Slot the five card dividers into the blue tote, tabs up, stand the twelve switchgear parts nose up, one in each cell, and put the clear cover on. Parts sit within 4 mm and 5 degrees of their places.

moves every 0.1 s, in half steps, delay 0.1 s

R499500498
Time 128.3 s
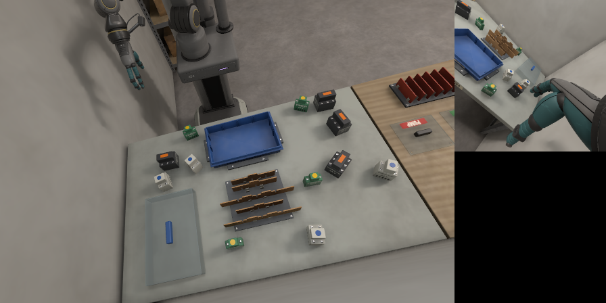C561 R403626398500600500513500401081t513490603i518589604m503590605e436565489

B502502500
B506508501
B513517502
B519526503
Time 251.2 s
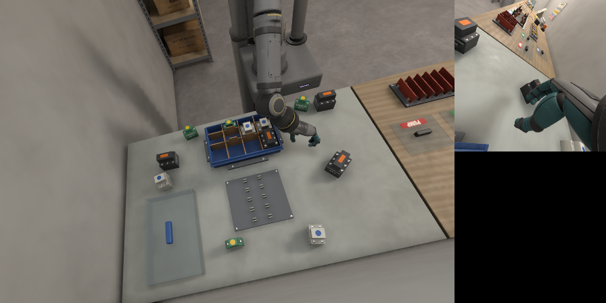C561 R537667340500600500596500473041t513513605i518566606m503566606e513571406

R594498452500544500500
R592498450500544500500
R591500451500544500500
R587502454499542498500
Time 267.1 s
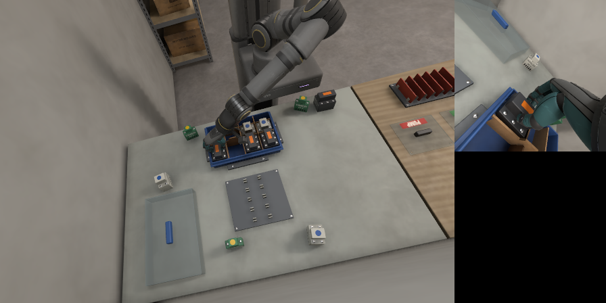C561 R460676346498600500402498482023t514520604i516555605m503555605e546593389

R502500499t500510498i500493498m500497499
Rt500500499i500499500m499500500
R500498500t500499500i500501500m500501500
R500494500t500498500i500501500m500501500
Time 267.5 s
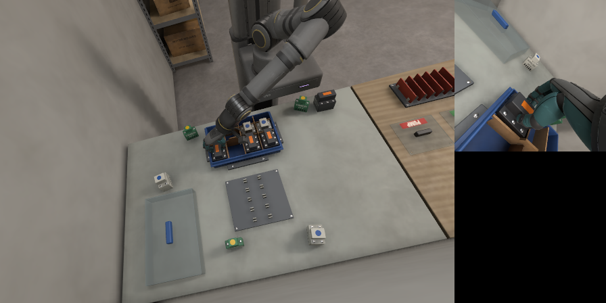C561 R461676346498600500402498482025t513519605i516556606m503556606e546593389

R500476500t500498500i500502500m500502500
R504456495500498500500t500498500i500503500m500503500
R526450474501486502500t500493500i500509500m500509500
R550458449505474504500t500495500i501508500
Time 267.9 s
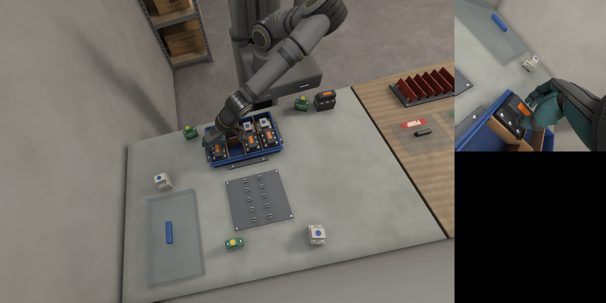C561 R461671345498600500402498481030t513517605i516559606m503559606e547592390

R570474427506462505500
R581486414508456507500t499499500
R587496409508454507500
R589498408505454506500
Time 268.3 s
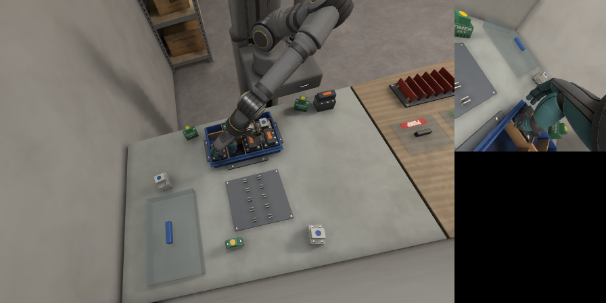C561 R472667334494600503408496461042t513512605i517566606m503566606e551591394

R590500410505454506500
R590500410503454508500e514514499
R590500410504452509500e512518496
R590500410504452509500
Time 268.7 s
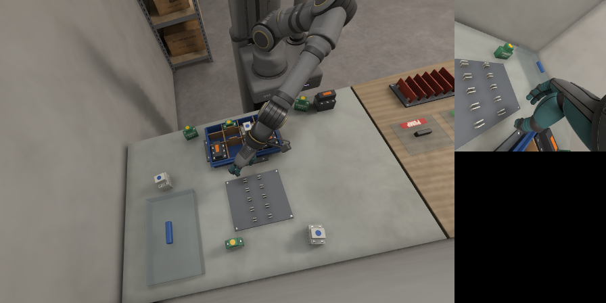C561 R487667318489599504422494438042t513512605i517566606m503566606e554593395

R587498409503452508500
R587498409503454508500
R589498411500454507500
R589498411500454507500
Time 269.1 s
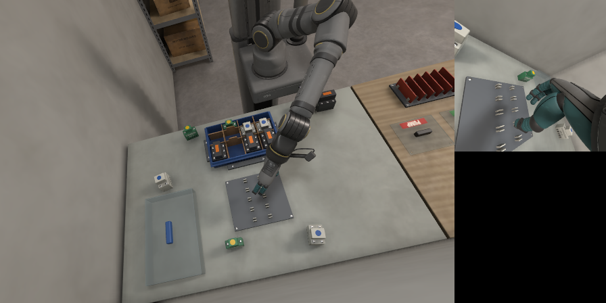C561 R503667303483598503442492419042t513512605i517566606m503566606e554596393

R589500411499452508500
R587498412500452510500
R589498411497452510500
R589500411497454510500
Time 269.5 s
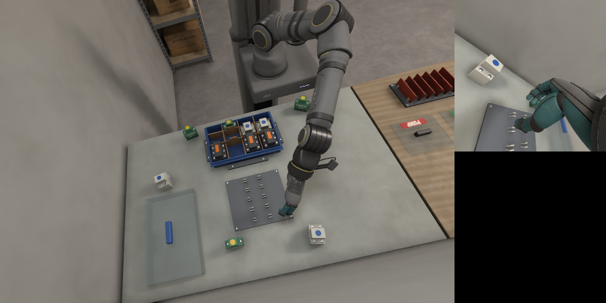C561 R518666288477597497467490406042t513512605i517566606m503566606e552600389

R587502412496454508500
R582508418498456507500
R563520437498464504500
R541532458498476504500
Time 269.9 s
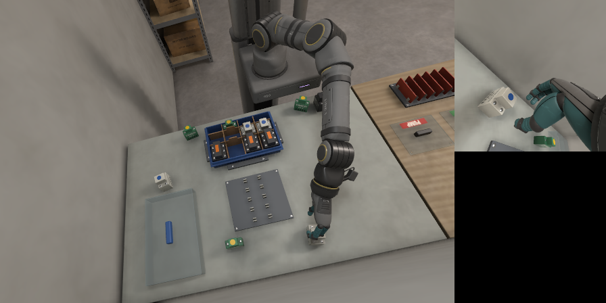C561 R532667274474596490493488401042t513512605i517566606m503566606e548607382

R519528479
hold
R500504497
hold
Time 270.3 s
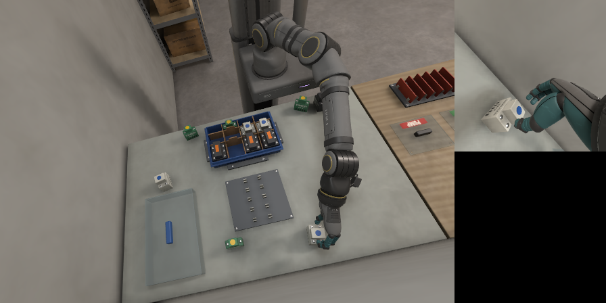C561 R536671270473595487501487401042t513512605i517566606m503566606e546613379

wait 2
R497512500t500506500i500495500m500494500
R499526498
R499536498t500506500i500494500m500494500
R500534500t500505500i500493500m500494500
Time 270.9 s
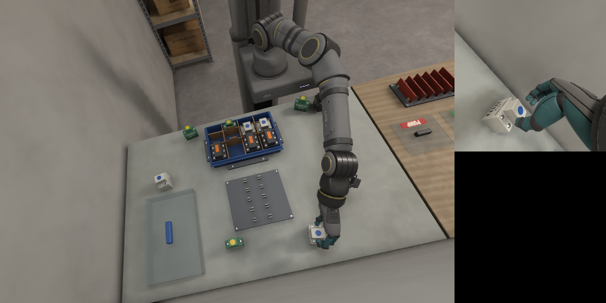C561 R536673270473596487501487401035t513516605i517563606m503562606e545614378

R498524501t500505500i500493500m500494500
Rt500505500i500493500m500494500
Rt500502499i500497499m500499499
Rt501509498i500493498m500497498
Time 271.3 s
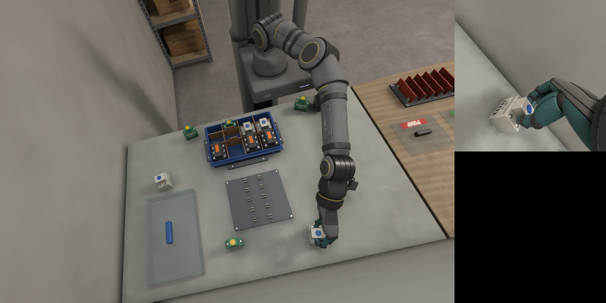C561 R536677269473595487501486401025t512519605i517557606m503557606e545616378

Rt502516495i500489496m500495497
Rt502520494i500487496m500493498
hold
R498498501
R499484498
R499464498i499487496
R497430500
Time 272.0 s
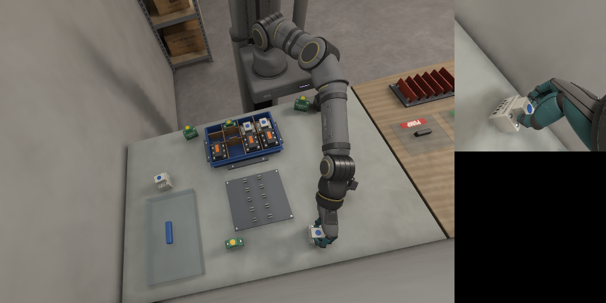C561 R536677270473596487501487401023t513521604i518556605m503557605e545616378

R496404505499502498500
R483394520499508498500e510442525
R467400539500518500500
R447428563500528500500
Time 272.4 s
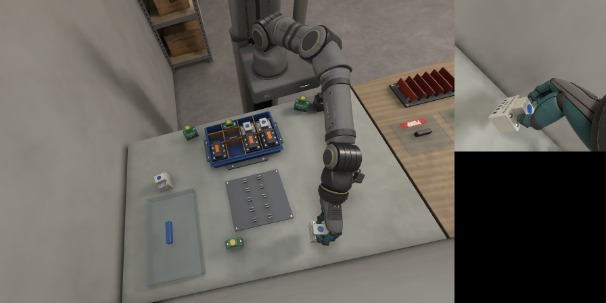C561 R535662271474596487498486401023t513521604i517556605m503556605e545609380

R433456581500536500500
R422482594500540500500
R417492597500542500500
R416496598502542499500
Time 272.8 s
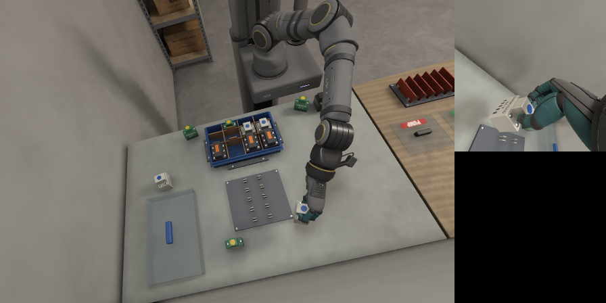C561 R524655284472596492479486403023t513521604i517556605m503556605e551599389

R416496598503542500500
R416496598501542502500
R417496597501542502500
R416496598501544502500
